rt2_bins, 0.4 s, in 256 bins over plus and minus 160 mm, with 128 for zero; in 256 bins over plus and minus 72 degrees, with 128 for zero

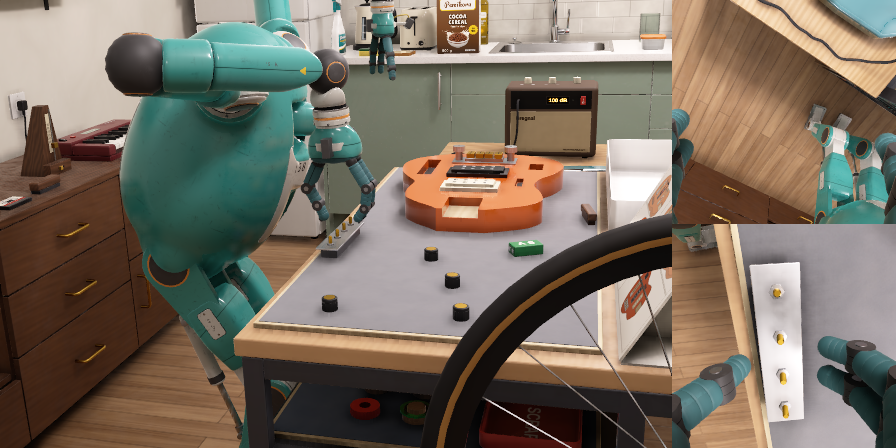R 280 -401 926, 6 -1 -100, 98 -19 6, 47, tips 0 -33 145, 12 32 147, -12 32 147. L 289 452 1055, 0 0 -100, 34 -94 0, 126, tips 0 75 145, 12 -74 147, -12 -74 147. Base. Camera 468 -1771 1324, -14 95 -29, 99 13 -4

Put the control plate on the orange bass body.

0 128 129 105 127 128 129 164 128 127 128 128 129 128 128 128 129 128 128 128 128 128 128 0 128 128 128 128 128 128 128 128 128 128 128 128
